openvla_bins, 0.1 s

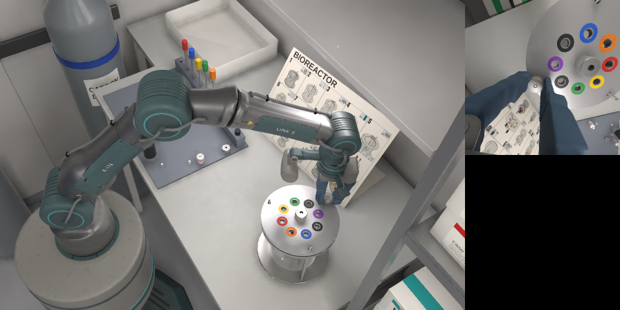R 229 107 1192, 0 60 80, -100 -5 4, 24. Base. Camera 1223, 0 -60 -80

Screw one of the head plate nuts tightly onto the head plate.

129 127 129 128 154 161 40 128 128 128
